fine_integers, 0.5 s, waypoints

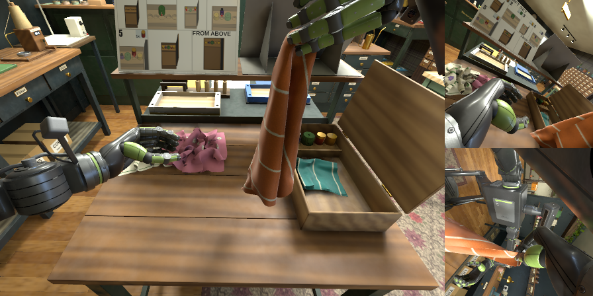R 393 -90 474, 2 83 -56, -100 1 -1, 0, tips 11 46 124, 21 49 125, 2 53 128, -13 47 122, -28 49 109. L 445 117 253, 19 -94 -28, -98 -20 -1, 40, tips 15 -19 125, 21 -74 125, 4 -74 125, -13 -75 122, -27 -77 109. Base. Head 0 40. Camera 108 14 538, 76 -1 -65, 0 -100 1
39348,-8954,47420,-16217,16280,8516,0,1118,4644,12423,2136,4897,12524,175,5338,12765,-1278,4678,12184,-2799,4939,10908,44494,11651,25333,15784,-13071,11953,4031,1503,-1891,12459,2113,-7409,12515,384,-7435,12523,-1259,-7484,12176,-2709,-7671,10942,0,0,0,-7,6994

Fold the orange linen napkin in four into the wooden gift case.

39347,-8947,47421,-16227,16284,8498,0,1883,7677,10959,1901,3099,11686,490,4056,12065,-1277,4672,12185,-2791,4936,10909,44490,11641,25326,15795,-13100,11945,4067,1547,-1905,12468,2055,-7501,12525,437,-7509,12529,-1299,-7526,12202,-2703,-7688,10941,-6,0,1,-7,7001
